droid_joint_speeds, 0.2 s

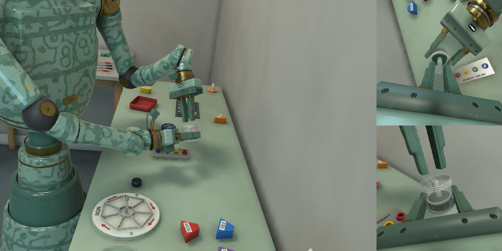R joints 43 -6 -85 52 -107 -26 -51, 481 222 120, 55 83 -2, 69 -44 57, 51. L joints 10 18 1 121 75 -114 138, 449 236 172, 46 -35 -82, -87 1 -49, 19. Torso joints 409. Base. Camera 1002 -742 688, -44 78 -44, 84 53 11

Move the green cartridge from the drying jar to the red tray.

[0.00, 0.00, 0.00, 0.00, 0.00, 0.00, 0.01, 0.62, -0.01, -0.09, -0.04, -0.16, -0.20, 0.19, -0.21, 0.83, 0.000, 0.000, 0.000, 0.00]
